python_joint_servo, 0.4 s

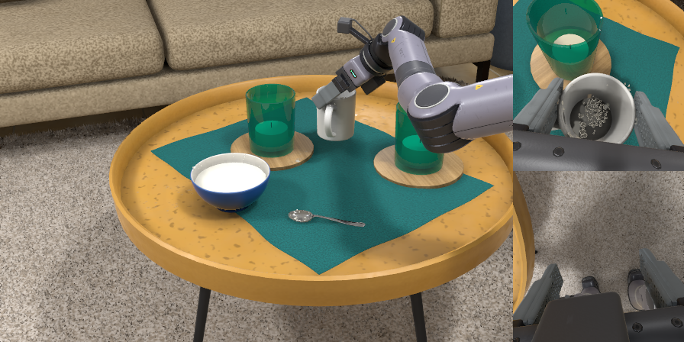R joints 95 5 -101 78 -83 80 -108, 454 7 570, 0 0 -100, 0 -100 0, 94. L joints 52 47 -45 75 24 -70 -122, 624 487 558, 56 44 -70, 60 -80 -2, 80. Torso joints 24. Camera -607 935 1135, 84 -19 -50, -25 -97 -4
right.servo_j([1.655, 0.086, -1.771, 1.361, -1.445, 1.401, -1.885])
right.gripper.move(0.094)
left.servo_j([0.900, 0.819, -0.789, 1.308, 0.417, -1.225, -2.137])
left.gripper.move(0.080)
torso.move(0.024)

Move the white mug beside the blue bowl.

right.servo_j([1.656, 0.087, -1.771, 1.362, -1.446, 1.400, -1.884])
left.servo_j([0.851, 0.904, -0.743, 1.320, 0.372, -1.351, -1.952])
left.gripper.move(0.070)
